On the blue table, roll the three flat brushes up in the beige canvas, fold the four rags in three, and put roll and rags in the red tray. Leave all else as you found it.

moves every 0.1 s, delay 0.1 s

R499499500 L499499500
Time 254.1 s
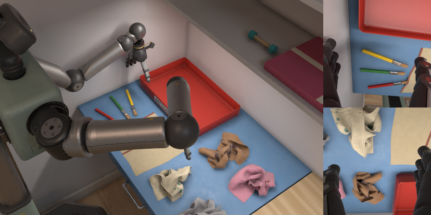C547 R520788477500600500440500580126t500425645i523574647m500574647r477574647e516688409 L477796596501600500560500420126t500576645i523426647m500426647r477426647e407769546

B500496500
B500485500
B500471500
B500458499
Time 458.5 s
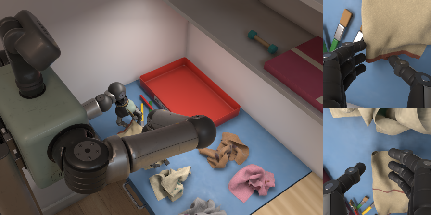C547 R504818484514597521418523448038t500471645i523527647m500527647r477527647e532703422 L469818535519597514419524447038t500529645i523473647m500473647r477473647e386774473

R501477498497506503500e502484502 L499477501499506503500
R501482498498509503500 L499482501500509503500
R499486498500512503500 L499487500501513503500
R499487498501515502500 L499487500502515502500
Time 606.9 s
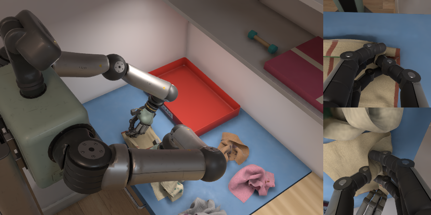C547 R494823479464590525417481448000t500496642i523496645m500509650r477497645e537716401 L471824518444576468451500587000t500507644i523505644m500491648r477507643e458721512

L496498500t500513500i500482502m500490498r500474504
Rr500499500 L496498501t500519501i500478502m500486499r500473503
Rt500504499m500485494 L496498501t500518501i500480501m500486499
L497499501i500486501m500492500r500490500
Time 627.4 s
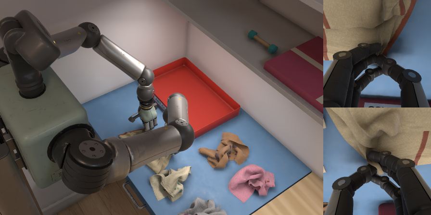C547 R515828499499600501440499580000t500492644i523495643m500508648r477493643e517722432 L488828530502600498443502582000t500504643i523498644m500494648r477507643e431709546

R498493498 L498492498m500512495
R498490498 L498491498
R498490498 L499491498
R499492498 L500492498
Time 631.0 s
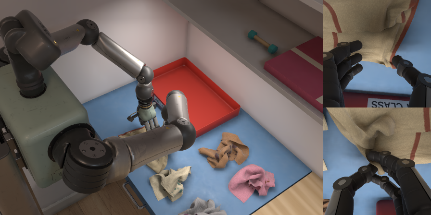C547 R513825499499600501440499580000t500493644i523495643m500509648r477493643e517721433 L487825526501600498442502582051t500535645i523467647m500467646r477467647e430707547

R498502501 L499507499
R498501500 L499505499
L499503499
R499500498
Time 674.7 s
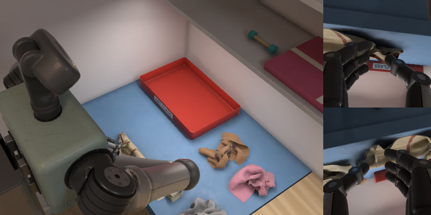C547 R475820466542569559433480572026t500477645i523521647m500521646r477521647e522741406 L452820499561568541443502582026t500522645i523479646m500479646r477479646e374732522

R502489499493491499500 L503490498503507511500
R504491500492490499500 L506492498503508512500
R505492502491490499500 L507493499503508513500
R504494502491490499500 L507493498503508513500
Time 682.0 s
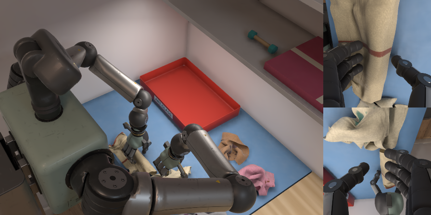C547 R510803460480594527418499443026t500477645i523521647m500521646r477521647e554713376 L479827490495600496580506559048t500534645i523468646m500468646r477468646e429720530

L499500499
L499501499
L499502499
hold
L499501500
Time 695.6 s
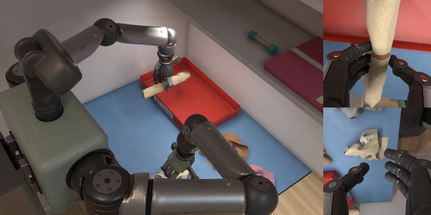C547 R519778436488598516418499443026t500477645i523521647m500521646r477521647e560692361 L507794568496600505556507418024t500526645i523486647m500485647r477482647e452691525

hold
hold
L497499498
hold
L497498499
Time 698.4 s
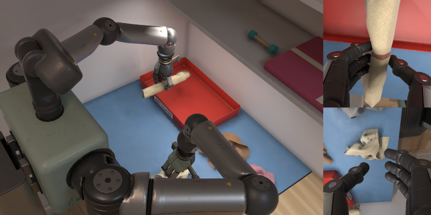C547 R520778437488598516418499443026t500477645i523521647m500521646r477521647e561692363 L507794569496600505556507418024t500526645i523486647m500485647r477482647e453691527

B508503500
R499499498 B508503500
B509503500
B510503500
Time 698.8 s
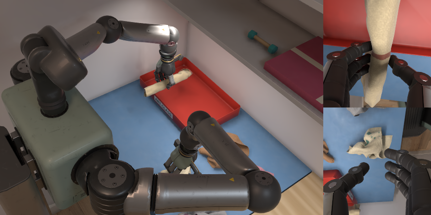C547 R522778440488598515418499443026t500477645i523521647m500521646r477521647e563692366 L509795572496600505556507418024t500526645i523486647m500485647r477482647e455691531

B510503500
B509503500
B509503500
B509503500
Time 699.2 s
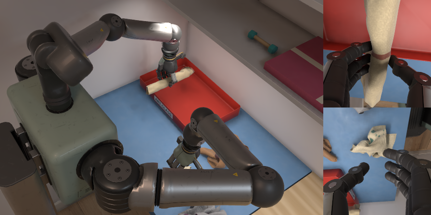C547 R524778444488598515418499443026t500477645i523521647m500521646r477521647e565692369 L512795575496600505556507418024t500526645i523486647m500485647r477482647e457691534

B509503500
B508503500
B506502500
B505501500
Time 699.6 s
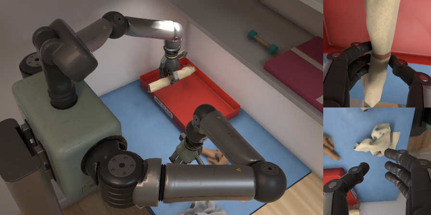C547 R527778447488598515418499443026t500477645i523521647m500521646r477521647e568692372 L514795579496600505556507418024t500526645i523486647m500485647r477482647e459691537

B504501500
B503501500
hold
hold
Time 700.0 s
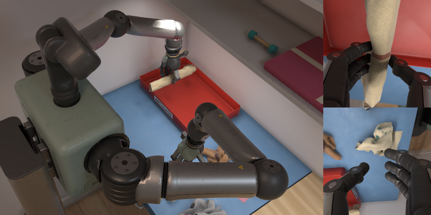C547 R527778448488598516418499443026t500477645i523521647m500521646r477521647e568692373 L515794580496600505556507418024t500526645i523486647m500485647r477482647e460691538

B502501500
B503501500
B505501500
B506502500
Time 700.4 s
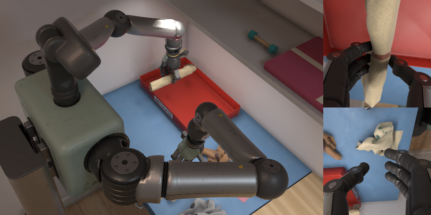C547 R528778449488598516418499443026t500477645i523521647m500521646r477521647e569692374 L516794580496600505556507418024t500526645i523486647m500485647r477482647e461691539

B507503500
B508503500
B509503500
B509503500
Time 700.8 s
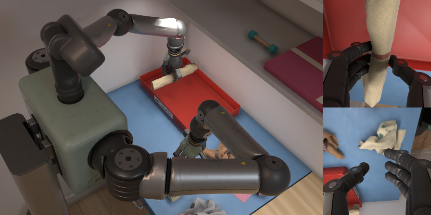C547 R530778452488598516418499443026t500477645i523521647m500521646r477521647e571692377 L518795583496600505556507418024t500526645i523486647m500485647r477482647e463691542

B509503500
B510503500
B510503500
B509503500
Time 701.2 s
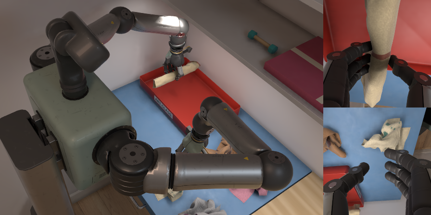C547 R532778455488598516418499443026t500477645i523521647m500521646r477521647e574692381 L520794587496600505556507418024t500526645i523486647m500485647r477482647e465691546

B509503500
B508503500
B507502500
B506502500
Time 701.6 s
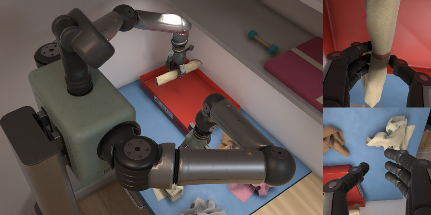C547 R535778459488598515418499443026t500477645i523521647m500521646r477521647e576692384 L523795590496600505556507418024t500526645i523486647m500485647r477482647e467691549

B505501500
B503501500
hold
B501501500
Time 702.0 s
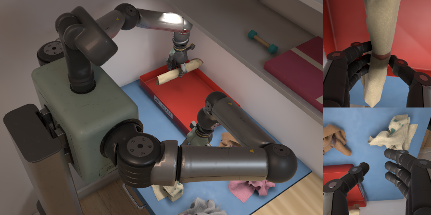C547 R536778460488598515418499443026t500477645i523521647m500521646r477521647e577692385 L524795592496600505556507418024t500526645i523486647m500485647r477482647e468691550

B503501500
B506502500
B506502500
B504501500
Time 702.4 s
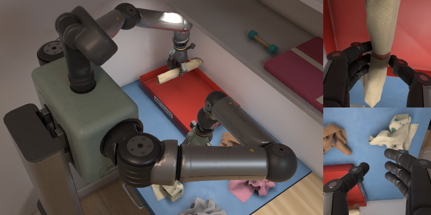C547 R537778461488598516418499443026t500477645i523521647m500521646r477521647e578692387 L524794593496600505556507418024t500526645i523486647m500485647r477482647e470691552

hold
hold
hold
hold
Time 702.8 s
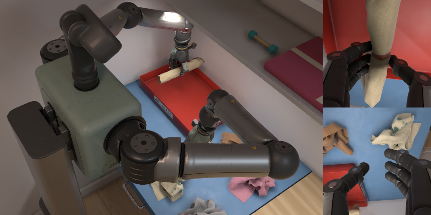C547 R537778462488598515418499443026t500477645i523521647m500521646r477521647e578692387 L525795594496600505556507418024t500526645i523486647m500485647r477482647e470690552

hold
hold
L499499499
hold
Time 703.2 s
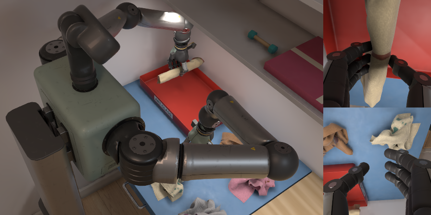C547 R537778462488598515418499443026t500477645i523521647m500521646r477521647e578692387 L525795594496600505556507418024t500526645i523486647m500485647r477482647e470691552

hold
L499499495
L500501492
L500502493500501499500
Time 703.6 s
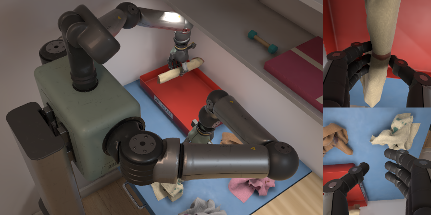C547 R537778462488598516418499443026t500477645i523521647m500521646r477521647e578692387 L525795592496600505556507418024t500526645i523486647m500485647r477482647e469690552

hold
hold
hold
R499500499
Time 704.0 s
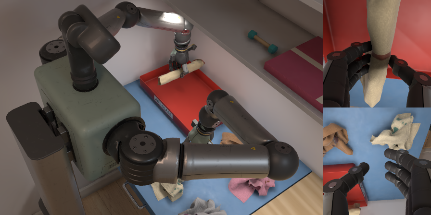C547 R537778462488598516418499443026t500477645i523521647m500521646r477521647e578692387 L525795591497600505556506417024t500526645i523486647m500485647r477482647e469690553

R499505499e500506501 L499504498e505508497
R499513499e500514501 L499512498e505517497
R499520499e500521501 L498520498e505524496
R500518499e500517501 L499518499e505520496
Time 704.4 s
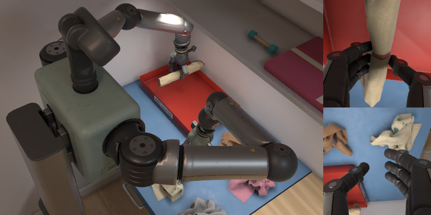C547 R537782462488598516418499443026t500477645i523521647m500521646r477521647e578697387 L526799591497600505556506417024t500526645i523486647m500485647r477482647e469696552

R499517499e501517501 L499517499e505519496
R499516499e500518501 L499515499500500500500e505520497
R499518499e500519501 L498517498e504522497
R499518499e500519501 L499517498e504522497
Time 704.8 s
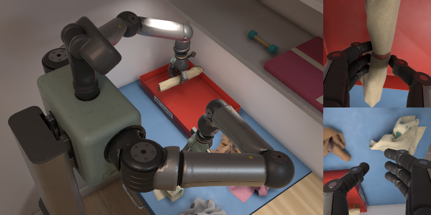C547 R537790462488598516418499443026t500477645i523521647m500521646r477521647e578705387 L525808591497600505556506417024t500526645i523486647m500485647r477482647e469704552

R499514499e500517500 L499513499e503519498
R499506499e500510500 L499505499e502512499
hold
hold
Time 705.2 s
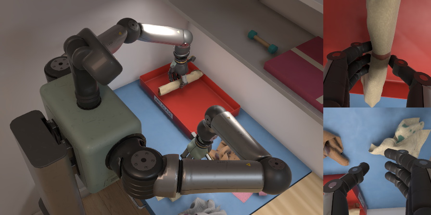C547 R537795462488598516418499443026t500477645i523521647m500521646r477521647e578709387 L526813591497600505556506417024t500526645i523486647m500485647r477482647e469708553

hold
hold
R500500500
hold
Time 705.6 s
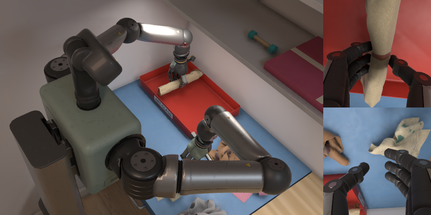C547 R537795462488598516418499443026t500477645i523521647m500521646r477521647e578709387 L525813591497600505556506417024t500526645i523486647m500485647r477482647e469708552

L498501500
L496503501
L495506502
L494507504
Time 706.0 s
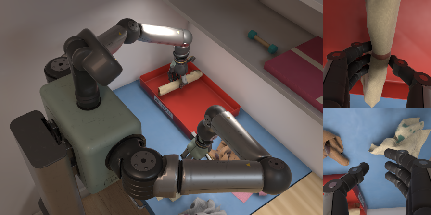C547 R537795462488598516418499443026t500477645i523521647m500521646r477521647e578709387 L525814592497600505556506417024t500526645i523486647m500485647r477482647e469709552

L494508505
L494507506
L493507506
L493506507
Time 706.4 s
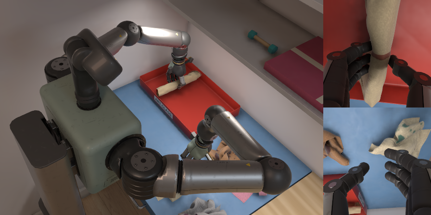C547 R537795462488598516418499443026t500477645i523521647m500521646r477521647e578709387 L523818595497600505556506417024t500526645i523486647m500485647r477482647e469712552

L493506507
L493506507
L493506507
L493505507
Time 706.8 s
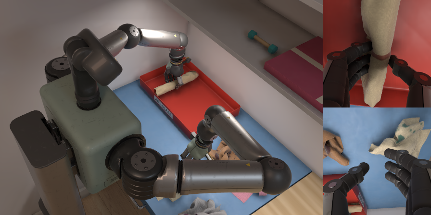C547 R537795462488598516418499443026t500477645i523521647m500521646r477521647e578709387 L520821599497600505556506417024t500526645i523486647m500485647r477482647e469716551

L493505507
L493505507
L493505507
L493504507
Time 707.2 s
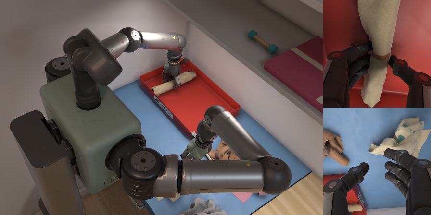C547 R537795462488598516418499443026t500477645i523521647m500521646r477521647e578709387 L518824602497600505556506417024t500526645i523486647m500485647r477482647e470719550

L493504506
L495502504
L496500501501500500500
hold
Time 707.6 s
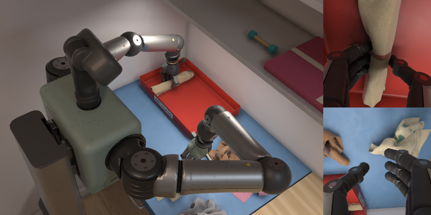C547 R537795462488598515418499443026t500477645i523521647m500521646r477521647e578709387 L516826605497600505556506417024t500526645i523486647m500485647r477482647e471722549

hold
hold
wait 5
L498499499
L497500499
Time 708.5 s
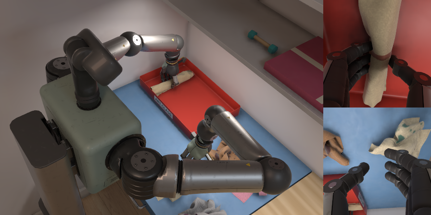C547 R537795462488598515418499443026t500477645i523521647m500521646r477521647e578709387 L516826605497600505556506417024t500526645i523486647m500485647r477482647e471722549

L497500499
L496500500
L496501499
L497501499
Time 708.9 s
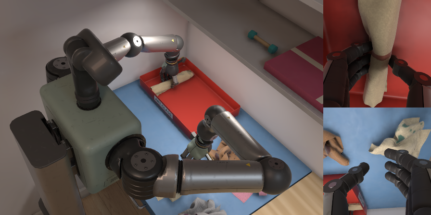C547 R537795462488598516418499443026t500477645i523521647m500521646r477521647e578709387 L515827606496600505556506417024t500526645i523486647m500485647r477482647e471723549

L497500500
hold
hold
L498499498
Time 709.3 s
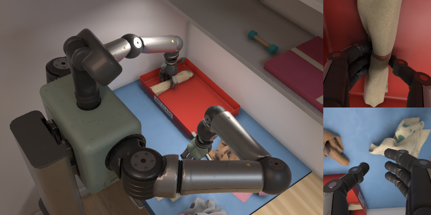C547 R537795462488598516418499443026t500477645i523521647m500521646r477521647e578709387 L515828607496600505556506417024t500526645i523486647m500485647r477482647e471724548

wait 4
Lt500487496i500505498m500506498r500505498
Lt500495498i500495499m500496499r500497499
Lt500503500i500487500m500488500r500490500
Lt500505500i500486499m500487499r500490500
Li500489500m500490500r500492501
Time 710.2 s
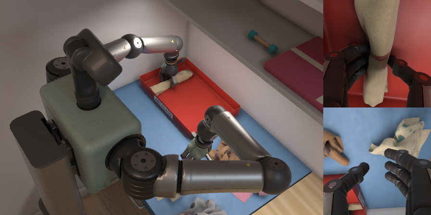C547 R537795462488598516418499443026t500477645i523521647m500521646r477521647e578709387 L515828607496600505556506417031t500526645i523478647m500478647r477476646e471724548

Li500495500m500495500r500496500
Lm500499500r500499500
hold
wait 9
L498498497
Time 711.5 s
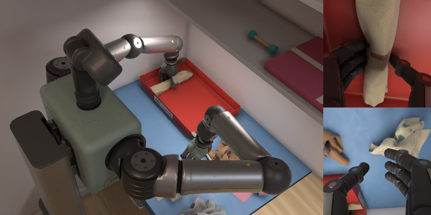C547 R537795462488598516418499443026t500477645i523521647m500521646r477521647e578709387 L515828607497600505556506417042t500531645i523471647m500471647r477471647e471724548

hold
hold
hold
L498494497
L498488497
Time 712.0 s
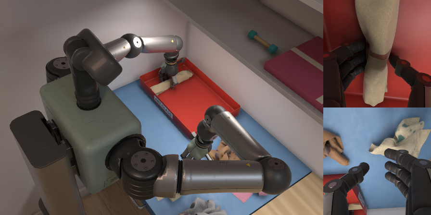C547 R537795462488598516418499443026t500477645i523521647m500521646r477521647e578709387 L515827606496600505556506417042t500531645i523471647m500471647r477471647e470723549

L497482498
L497479497499499500500
L497478497
L497478497
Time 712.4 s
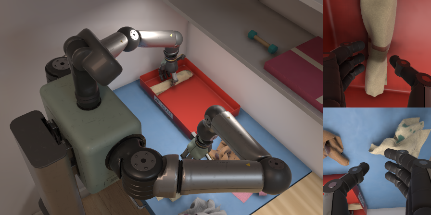C547 R537795462488598516418499443026t500477645i523521647m500521646r477521647e578709387 L514820606497600505556506418042t500531645i523471647m500471647r477471647e467715553

L497478495
L497478492
L496479490
L496480489
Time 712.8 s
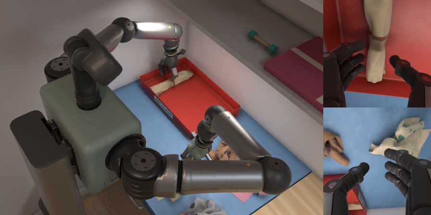C547 R537795462488598515418499443026t500477645i523521647m500521646r477521647e578709387 L514811604497600505556506418042t500531645i523471647m500471647r477471647e461706557

L497484489
L497489491
L498494495
hold
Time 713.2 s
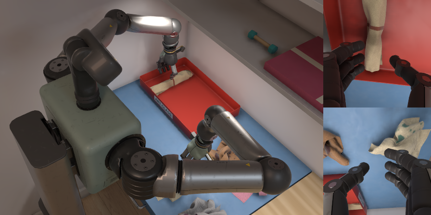C547 R537795462488598516418499443026t500477645i523521647m500521646r477521647e578709387 L513805601497600505557506418042t500531645i523471647m500471647r477471647e458701559

hold
hold
L499499498
hold
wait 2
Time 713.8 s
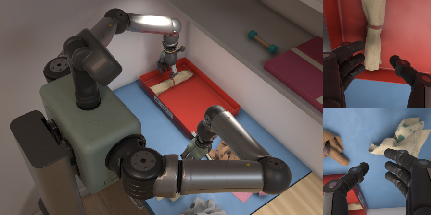C547 R537795462488598515418499443026t500477645i523521647m500521646r477521647e578709387 L513805601497600505557506418042t500531645i523471647m500471647r477471647e458702559

L499499499
L500500500
hold
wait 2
R501498494502500501500t500496500i500504500m500504500r500504500 L499497490t500504500i500496500m500496500r500496500
